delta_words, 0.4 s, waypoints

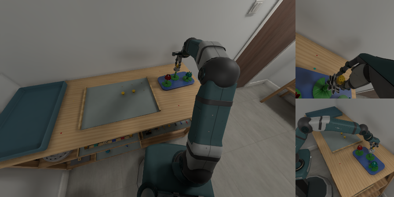R 243 469 696, 0 100 0, 11 0 99, 0, tips 2 35 125, 28 55 126, 7 44 69. Camera 615, 0 80 61, 100 0 0

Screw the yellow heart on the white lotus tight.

R right 0t515508498i493491495m500500500
